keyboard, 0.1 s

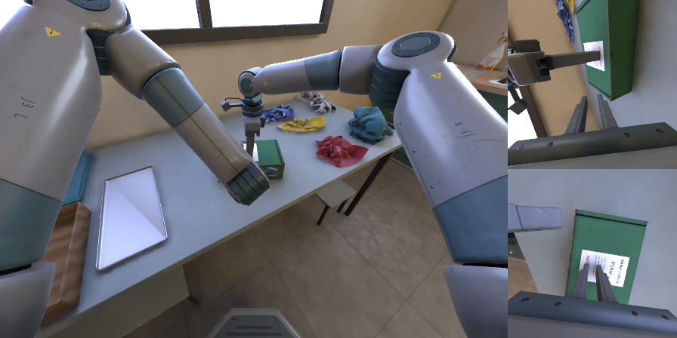R -18 410 526, -6 100 0, -9 0 100, 17. L -98 356 445, -33 41 85, 4 91 -42, 24. Base. Head 0 43. Camera 506, 0 68 73, 100 0 0

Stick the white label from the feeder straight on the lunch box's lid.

R> r7 L> a10 r3 w1 k2
